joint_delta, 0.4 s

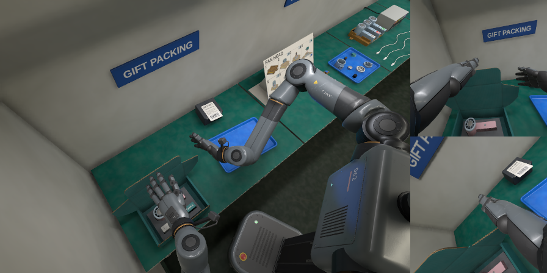R joints 73 51 -110 113 -3 -65 -136, 600 -44 1039, 71 64 -30, 47 -75 -47, 28, tips 58 103 74, 33 143 97, 6 153 101, -22 144 97. L joints 64 91 -94 126 -12 -13 133, 531 130 1111, 14 -53 -84, -96 13 -25, 28, tips 58 -103 74, 33 -143 96, 6 -153 101, -22 -144 97. Torso joints 790. Base. Camera 383 272 1838, 21 -45 -87, -89 -46 2

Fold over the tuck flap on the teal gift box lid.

R499500500499500501501501t500500500i500499501m500500500r500500500 L421392648279448773481501i500500500m500499499r500500500 B500500500
